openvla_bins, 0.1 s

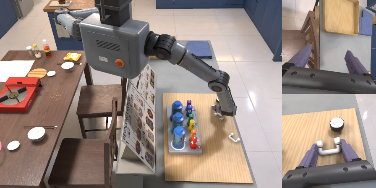R 546 93 1823, -8 -3 100, 99 -9 8, 63. L -156 -476 2061, 43 37 82, 90 -16 -41, 94. Base. Camera 1304, -2 -76 -65

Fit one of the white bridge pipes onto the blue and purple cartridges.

127 120 121 125 125 135 163 128 128 128 128 128 128 255 128 128 128
